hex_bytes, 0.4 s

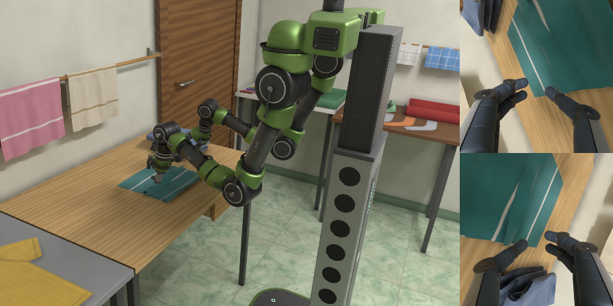R -180 732 1620, -73 68 -3, -67 -72 -19, 26, tips 0 -22 146, 12 21 147, -12 22 147. L -269 740 1436, -39 69 61, 23 72 -66, 27, tips 0 22 145, 12 -21 146, -12 -22 147. Base. Camera 1631, 2 41 91, 100 -5 0

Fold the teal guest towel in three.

75A89487879799C4EDCAB8008008008008008008008008007667748848629A7B1DC95800800800800800800800800800800800800
